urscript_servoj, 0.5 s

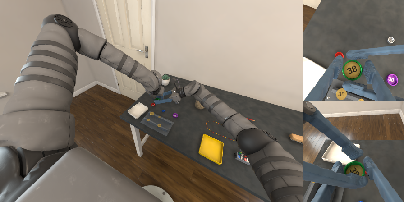R joints 69 0 -72 53 -86 68 -84, 585 233 115, -15 83 -53, 98 17 0, 44. L joints -56 143 39 116 81 -58 110, 588 236 124, 51 7 -86, 13 -99 0, 45. Camera 94 37 592, 65 33 -68, 45 -89 0
servoj([1.2067, -0.0021, -1.2554, 0.9298, -1.4940, 1.1880, -1.4595]) # right
rq_move(165) # right
servoj([-0.9757, 2.4909, 0.6758, 2.0303, 1.4093, -1.0078, 1.9134]) # left
rq_move(163) # left

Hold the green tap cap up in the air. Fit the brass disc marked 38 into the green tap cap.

servoj([1.1348, -0.0234, -1.2911, 1.1086, -1.6707, 0.9411, -1.0668]) # right
rq_move(179) # right
servoj([-0.7215, 2.3207, 0.6127, 2.1921, 1.5995, -1.0856, 1.7635]) # left
rq_move(149) # left
